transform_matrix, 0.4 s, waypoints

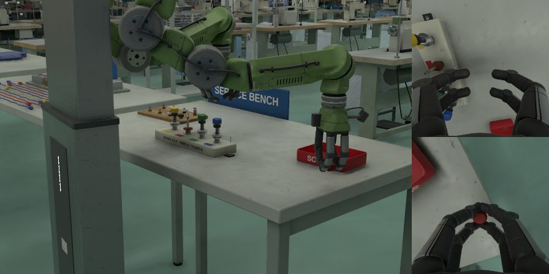R 394 -368 874, 0 0 -100, -29 -96 0, 0, tips 19 -3 146, 18 4 146, -18 2 146, -18 -4 146. L 412 177 943, 1 1 -100, 100 -3 1, 34, tips 18 25 131, 18 -25 131, -18 -25 130, -18 25 130. Base. Camera -567 -1415 1313, 49 84 -25, 86 -50 0
right matrix: 0.956 -0.295 -0.004 0.394 -0.295 -0.956 0.000 -0.368 -0.004 0.001 -1.000 0.874; gripper: 0.000; thumb: 0.019 -0.003 0.146; index: 0.018 0.004 0.146; middle: -0.018 0.002 0.146; ring: -0.018 -0.004 0.146
left matrix: 0.026 1.000 0.011 0.412 1.000 -0.026 0.007 0.177 0.007 0.011 -1.000 0.943; gripper: 0.034; thumb: 0.018 0.025 0.131; index: 0.018 -0.025 0.131; middle: -0.018 -0.025 0.130; ring: -0.018 0.025 0.130
base: 0.000 0.000 0.000

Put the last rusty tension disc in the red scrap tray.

right matrix: 0.956 -0.295 -0.002 0.394 -0.295 -0.956 0.000 -0.368 -0.002 0.001 -1.000 0.875; thumb: 0.018 0.003 0.143; index: 0.018 -0.005 0.142; middle: -0.018 -0.005 0.142; ring: -0.018 0.005 0.142
left matrix: 0.172 0.985 0.001 0.299 0.985 -0.172 0.002 0.160 0.002 0.001 -1.000 0.941; gripper: 0.035; thumb: 0.018 0.025 0.130; index: 0.018 -0.025 0.130
